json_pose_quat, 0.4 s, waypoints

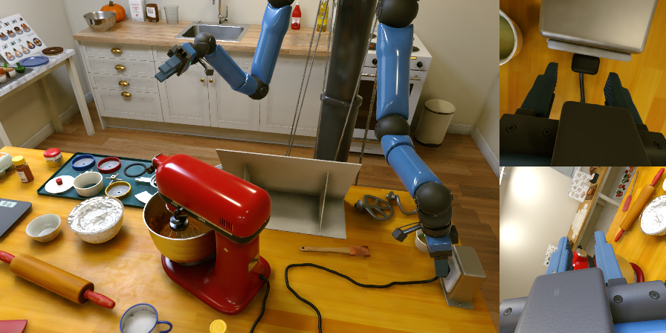R 622 -260 433, 98 16 -14, -1 -62 -78, 30. L 463 604 92, -17 30 -94, 87 49 0, 60. Base. Camera 1234 591 837, -62 -51 -60, -64 77 1
{"right": {"position": [0.622, -0.260, 0.433], "rotation": [0.334, -0.702, 0.275, -0.565], "gripper": 0.030}, "left": {"position": [0.463, 0.604, 0.092], "rotation": [0.150, -0.496, -0.851, -0.087], "gripper": 0.060}, "base": [0.000, 0.000, 0.000]}

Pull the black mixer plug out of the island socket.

{"right": {"rotation": [0.334, -0.702, 0.275, -0.566]}, "left": {"position": [0.459, 0.615, 0.065], "rotation": [0.152, -0.495, -0.851, -0.087]}}
